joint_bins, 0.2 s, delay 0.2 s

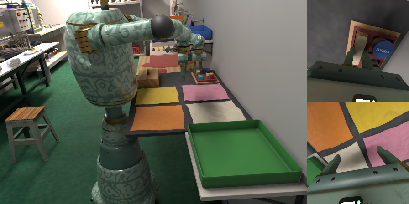R joints 101 7 -107 93 -108 88 -122, 411 19 170, 0 0 -100, 0 100 0, 110. L joints 77 61 -96 73 112 -81 -43, 475 474 50, 0 0 -100, 98 19 0, 24. Torso joints 437. Base. Camera 503 -1197 583, -19 89 -42, 98 18 -7

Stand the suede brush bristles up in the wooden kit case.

128 128 128 128 128 128 128 255 128 127 128 128 128 128 129 48 128 128 128 128
